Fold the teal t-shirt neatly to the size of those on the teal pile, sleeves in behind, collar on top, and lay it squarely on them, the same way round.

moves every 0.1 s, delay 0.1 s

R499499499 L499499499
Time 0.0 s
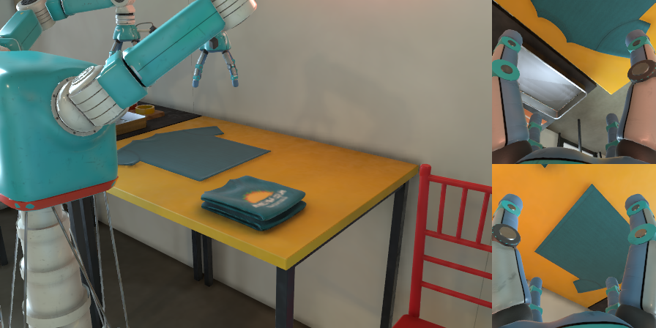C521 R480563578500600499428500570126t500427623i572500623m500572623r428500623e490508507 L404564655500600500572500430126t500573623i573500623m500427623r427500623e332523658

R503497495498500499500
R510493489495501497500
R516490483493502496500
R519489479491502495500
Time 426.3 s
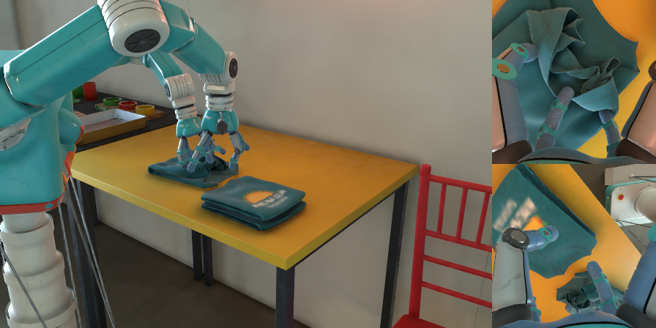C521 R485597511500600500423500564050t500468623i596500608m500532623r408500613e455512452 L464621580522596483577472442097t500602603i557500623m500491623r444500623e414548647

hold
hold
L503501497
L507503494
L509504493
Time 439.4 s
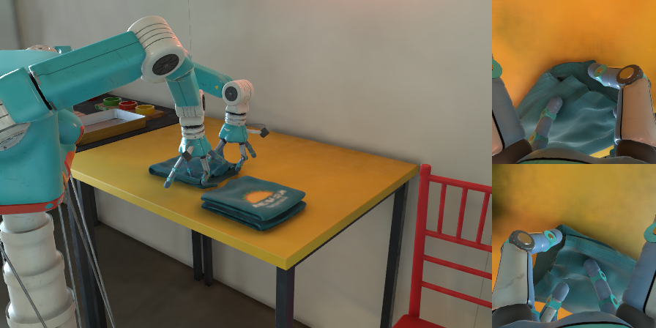C521 R467627559505599510439495579040t500473624i597500608m500527623r406500610e455530496 L487627584488599498569507428046t500530623i596500608m500470623r404500608e431558619

hold
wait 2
R499499500
hold
R499501500 L500500500
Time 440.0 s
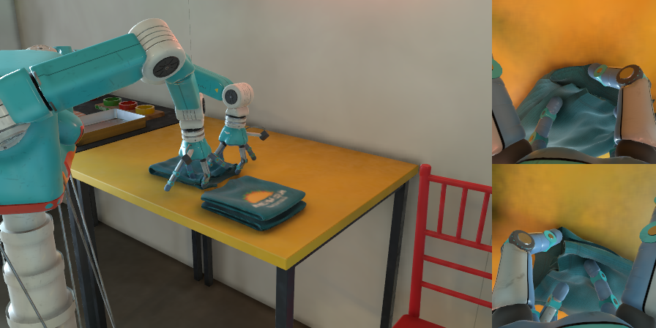C521 R467628559505599510439495579040t500473624i596500608m500527623r406500610e455531496 L487628584488599498569507428046t500530623i596500608m500471623r404500609e431558619

R500503500 L500501500
hold
Rm500501501 L499500500m500499500
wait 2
Rm500501502
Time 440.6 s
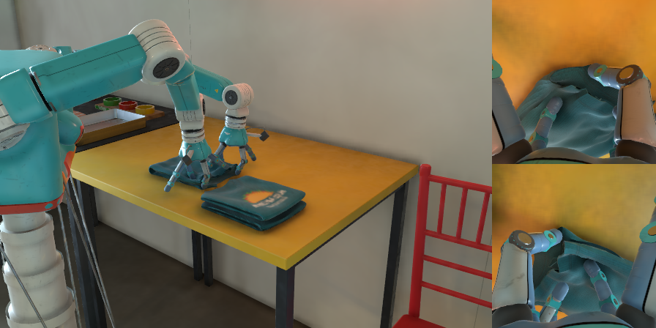C521 R467629559505599510439495579040t500473624i596500608m500526622r406500610e455531496 L487629584488599498569507428046t500530623i596500608m500470623r404500609e431559619

L500501500m500499501
hold
Rm500502501
Rm500502501 L499501500t500501500
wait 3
Rm500502501
hold
Lt500501500
hold
hold
Rm500503501
hold
hold
Rt500509500m500492501 Lt500493500m500508500
Rt500512499m500489500 Lt500489500m500512500
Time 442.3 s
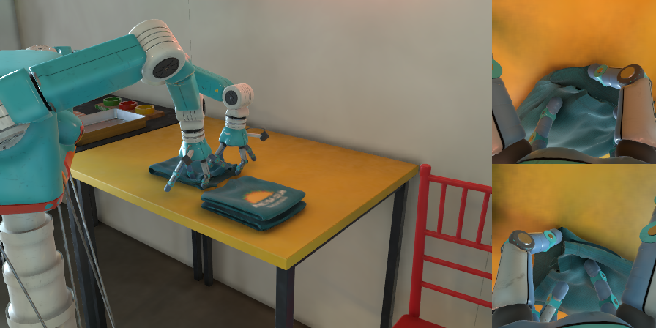C521 R467629559505599510439495579040t500474624i596500608m500527623r406500610e455531496 L487629584488599498569507428045t500529623i596500608m500471623r404500609e431559619

Rt500505499m500493500 Lt500489500m500512500
R500502499t500505498i499500501m500492497r499500499 Lt500499500m500504499
Rt500508497i497500503m500488495r501500501 L500501499500500500500t500495498i498500502m500509496r501500501
Rt500510496i494500505m500486494r504500504 Lt500492496i496500504m500514494r504500503
